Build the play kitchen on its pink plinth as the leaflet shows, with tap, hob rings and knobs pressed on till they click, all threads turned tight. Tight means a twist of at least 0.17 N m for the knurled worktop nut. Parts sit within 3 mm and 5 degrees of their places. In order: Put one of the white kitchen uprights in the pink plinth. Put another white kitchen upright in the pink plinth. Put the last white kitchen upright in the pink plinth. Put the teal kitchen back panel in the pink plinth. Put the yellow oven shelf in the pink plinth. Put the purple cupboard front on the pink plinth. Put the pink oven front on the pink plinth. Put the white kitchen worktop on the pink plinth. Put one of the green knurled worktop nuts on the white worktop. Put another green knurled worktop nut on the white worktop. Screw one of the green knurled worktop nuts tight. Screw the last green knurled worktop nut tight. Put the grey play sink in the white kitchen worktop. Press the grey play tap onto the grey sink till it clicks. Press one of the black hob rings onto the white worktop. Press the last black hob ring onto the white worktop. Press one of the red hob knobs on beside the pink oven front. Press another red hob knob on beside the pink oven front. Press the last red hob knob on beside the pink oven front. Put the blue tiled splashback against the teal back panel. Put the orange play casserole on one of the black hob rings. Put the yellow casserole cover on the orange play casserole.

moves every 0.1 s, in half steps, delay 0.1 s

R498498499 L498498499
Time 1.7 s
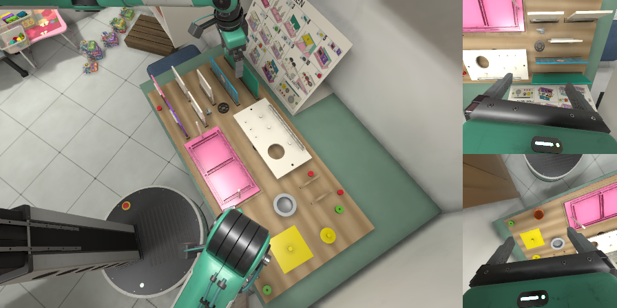C570 R498651250500600500467499594110e449631179 L493648375499600500467500594110e403602396

B502501506
B508504519
B516507537
B522509550
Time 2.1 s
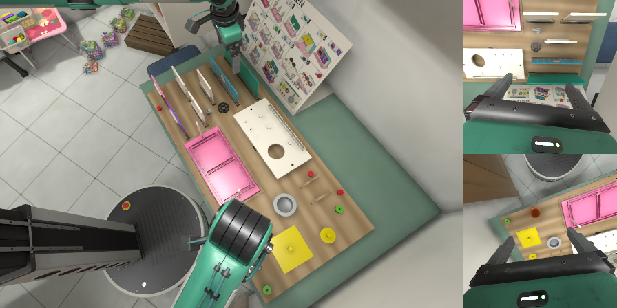C570 R500651256500600501463499593110e452631182 L490648381499600500463500593110e400602398

B525511558
B525512558
B522510551
R493496493 B517507539
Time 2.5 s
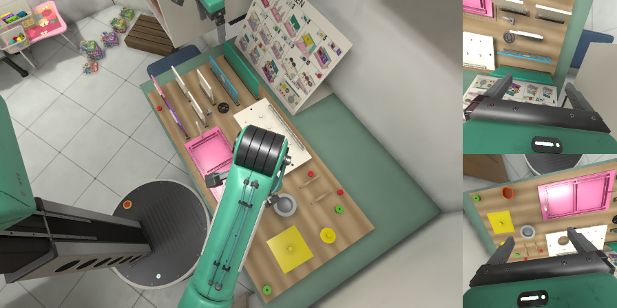C570 R508651288499600500447500585110e472631205 L476649409499600499447500585110e385601409

B509504523
hold
hold
hold
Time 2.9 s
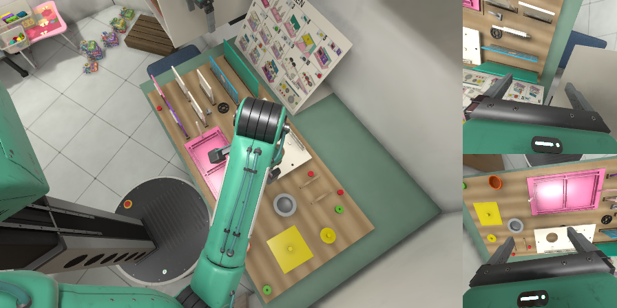C570 R508651297500600500443500582110e479631215 L469648417500600499443500582110e376602413

hold
hold
hold
hold
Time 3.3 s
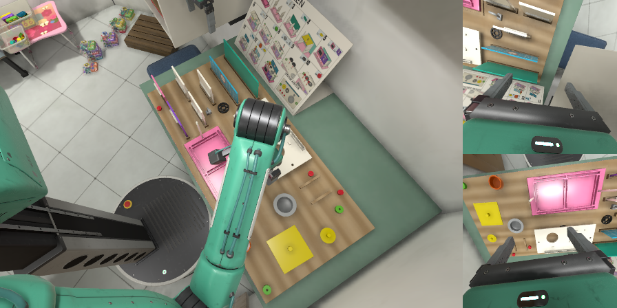C570 R508651298499600500443500582110e479631215 L470649417499600499443500582110e377602413

hold
hold
hold
R498494499 L498494499
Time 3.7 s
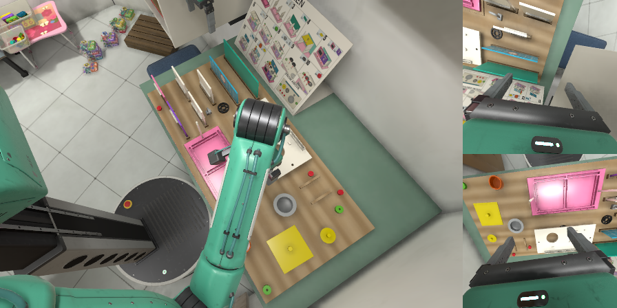C570 R508651297500600500443499582110e479631215 L469648417500600499443500582110e377601413

R498480499e502482504 L498480499e506482499
R498466499e500464503 L498464499e506464499
R498458499e502456501 L500456497e504458498
R498462496e502460501 L498462496e504462498
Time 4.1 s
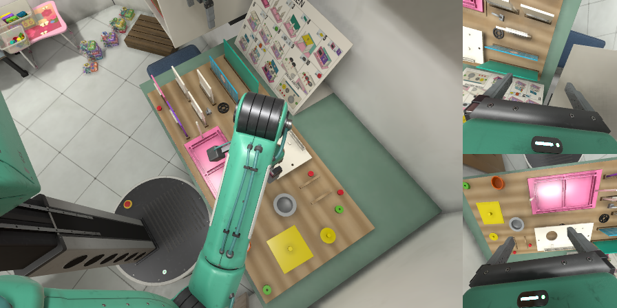C570 R508645297499600500443499582110e479627216 L470643417499600499443500582110e377597413

R500474497e500472503 L497474498e504474498
L498490499e506490499
hold
hold
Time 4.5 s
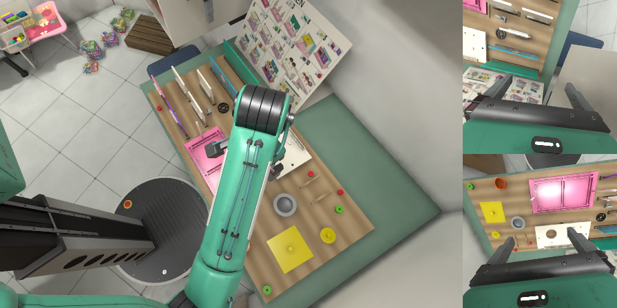C570 R508641297499600500443499582110e479621215 L469639417499600499443500582110e377592412

R498496499
hold
R500498497
R507504488500506500500
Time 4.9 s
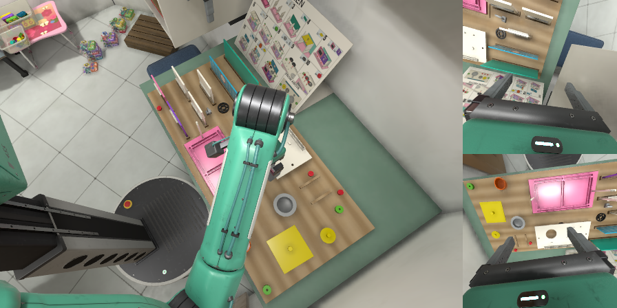C570 R508641297500600500443499582110e479621215 L470639417500600499443500582110e377592413

R523518470502516501500
R543534447502526504500e475504466
R557548418502536504500e462506457 L500496497
R567556391500544503500e457504445
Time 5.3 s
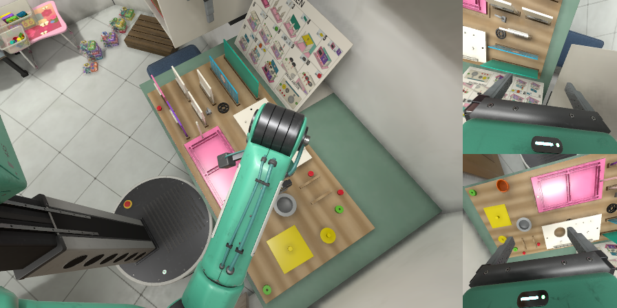C570 R515647289497600502456497590110e476621211 L470639417500600499443500582110e377592413

R569556372500546500500e456498439
R563552363498546499500e457496440
R553544367495540496500e463494447
R537532388496532495500e468492459
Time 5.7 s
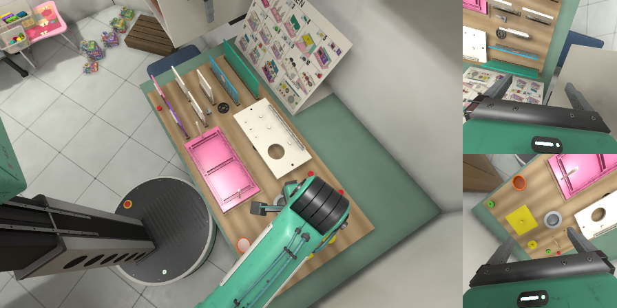C570 R530659261497600502489498599110e466621198 L470639417499600499443500582110e377592413

R522518424498522496500
R509506464497510498500
R502500491
hold
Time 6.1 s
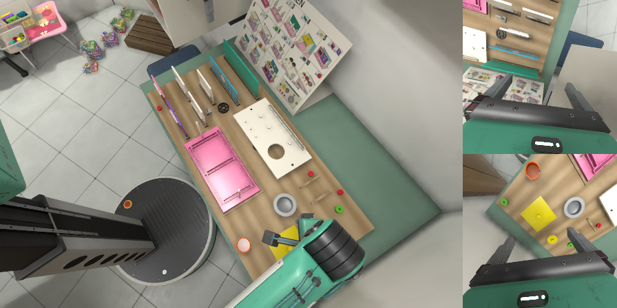C570 R534663247499600501503499600110e461620191 L470639417499600499443500582110e377592413

R497498500
hold
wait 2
R496498499
hold
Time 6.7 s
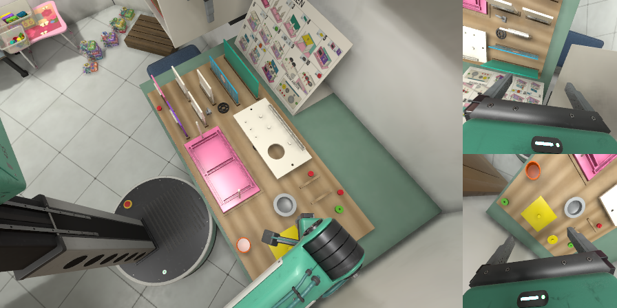C570 R534663247499600500502500600110e461620191 L470639417499600499443500582110e377592413

hold
L496502495500496500489
L492516471500478500500
L487536445500456500482
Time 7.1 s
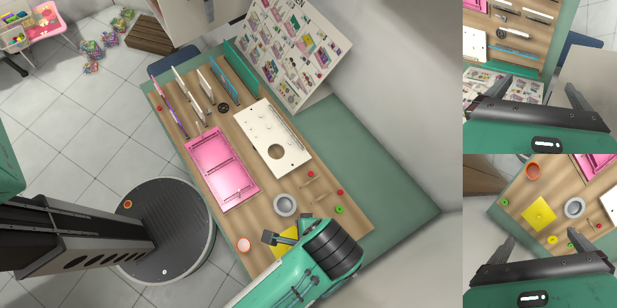C570 R534663247499600500502500600110e461620191 L470639416499600499442500581100e377592412

L482552421500440500500
L480560410500428500484
L478562406501424498500
R498498499 L477564405501424498483
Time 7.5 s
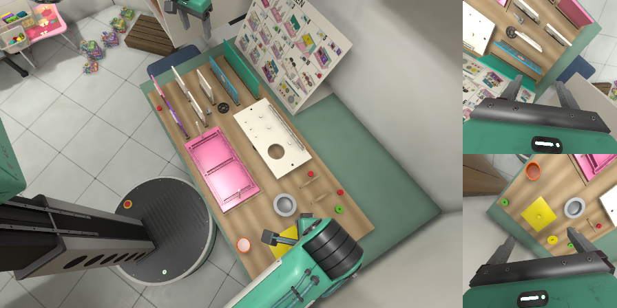C570 R534663247499600500502500600110e461620191 L466650401499600499413500549066e373603404

L478564406500422500500
L478564406500422500484
R498498499 L479562409500424500500
L479558414500430500493e485546421
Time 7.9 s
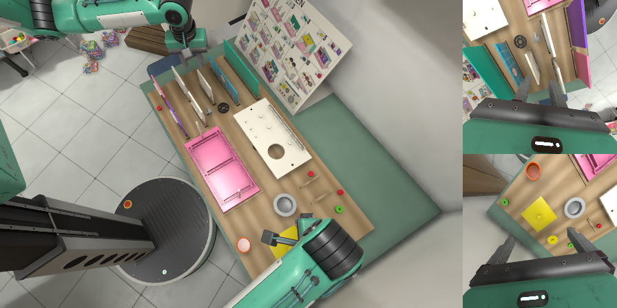C570 R534663247499600500502500600110e461620191 L462664380500600500400500492032e369617386

L483546432500446500500
L488530456500464500500
L493514480500482500500
L496502495500494500500
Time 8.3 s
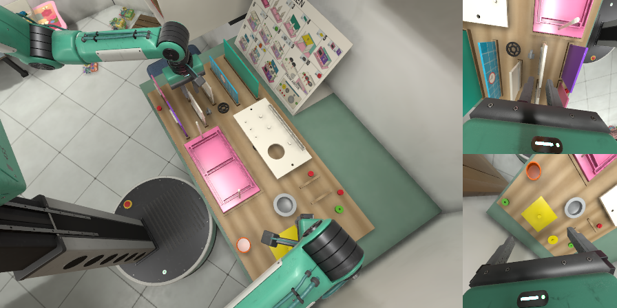C570 R534663247499600500502500600110e461620191 L458674365500600499413499451025e366625372

hold
hold
hold
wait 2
L496498499
